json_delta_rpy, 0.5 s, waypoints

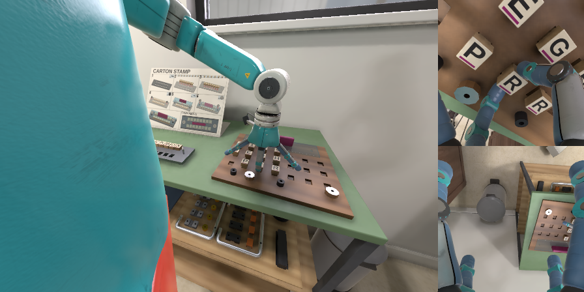R 450 -108 410, -1 0 -100, 0 100 0, 126, tips 0 -73 123, 72 0 123, 0 72 123, -72 0 123. L 397 316 33, 1 0 -100, 79 62 0, 20, tips 0 17 123, 101 0 104, 0 -17 124, -99 0 106. Base. Head 60 30. Camera 122 78 293, 43 75 -50, 87 -50 0

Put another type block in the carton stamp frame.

{"right": {"position": {"x": 0.2, "y": 0.0, "z": -0.1}}, "left": {"position": {"x": 0.5, "y": -0.2, "z": 6.7}, "grip": 0.03, "thumb": {"thumb_x": 0.0, "thumb_y": -16.9, "thumb_z": -9.1}, "index": {"index_x": -11.4, "index_y": 0.0, "index_z": 10.4}, "middle": {"middle_x": 0.0, "middle_y": 25.9, "middle_z": -15.3}, "ring": {"ring_x": 9.0, "ring_y": 0.0, "ring_z": 7.9}}}
